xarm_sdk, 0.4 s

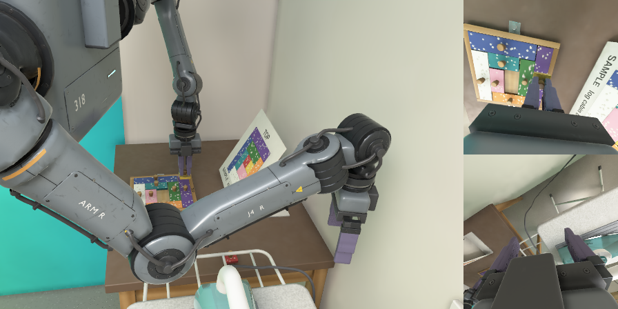R 526 4 274, 0 0 -100, 0 -100 0, 94. L 133 501 74, 0 0 -100, 95 30 0, 12. Base. Camera 354 -618 782, -6 87 -49, 99 10 6
right.set_servo_cartesian([525.5, 4.1, 274.2, -179.9, -0.1, 0.0])
right.set_gripper_position(850)
left.set_servo_cartesian([133.1, 500.5, 73.9, -179.8, -0.1, 107.3])
left.set_gripper_position(111)
base.move(0.0, 0.0, 0.0)

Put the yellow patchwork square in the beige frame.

right.set_servo_cartesian([525.6, 4.3, 274.3, -179.9, -0.2, 0.0])
left.set_servo_cartesian([86.3, 428.8, 62.7, -179.8, 0.0, 107.1])
left.set_gripper_position(2)
base.move(0.0, -0.1, 0.0)
